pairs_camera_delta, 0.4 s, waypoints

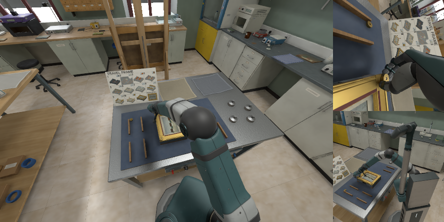R -87 11 872, 23 35 91, -79 -47 38, 18, tips 15 28 124, 24 61 125, 6 60 125. Base. Head 36 51. Camera 776, 0 -63 -78

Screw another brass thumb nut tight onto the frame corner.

position x=+1 y=-2 z=+0 rotation rx=-9.2 ry=+2.4 rz=+18.5 grip=-16 thumb thumb_x=+4 thumb_y=+27 thumb_z=-10 index index_x=-3 index_y=-14 index_z=-5 middle middle_x=+0 middle_y=-15 middle_z=-7 | base forward=+0 left=+0 turn_left=+0.0 | head pan=+0.1 tilt=+0.0
